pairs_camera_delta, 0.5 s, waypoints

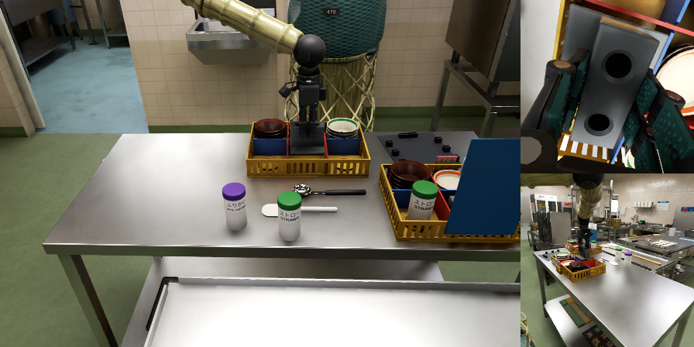R 143 -138 1194, 4 83 56, 7 -56 82, 40. Base. Camera 697, -4 -83 -56

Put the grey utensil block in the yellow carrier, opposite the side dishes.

position x=+3 y=+44 z=+30 grip=-10 | base forward=+0 left=+0 turn_left=+0.0
